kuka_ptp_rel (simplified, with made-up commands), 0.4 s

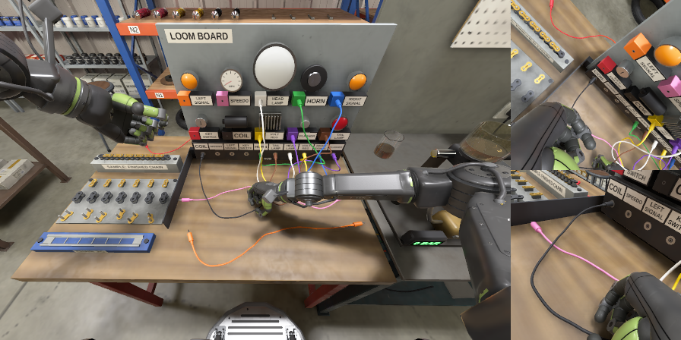R joints 78 38 -105 111 -130 34 -112, 421 4 8, -20 34 -92, 85 52 1, 5, tips 18 32 105, 18 61 107, 6 43 74, -10 40 66, -22 39 59. L joints 115 72 -89 122 -78 68 -49, 439 179 321, 20 -88 -42, -53 -46 71, 11, tips 17 -28 106, 18 -65 108, 7 -43 74, -10 -41 66, -21 -39 60. Torso joints 431. Base. Head 0 47. Camera 102 1 540, 68 0 -73, 0 -100 0

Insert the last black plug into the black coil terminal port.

R: PTP_REL {A1 -1.29, A2 -0.30, A3 -0.06, A4 -0.86, A5 -1.25, A6 -0.55, A7 0.12}
R: GRIP(6.6)
L: GRIP(11.3)
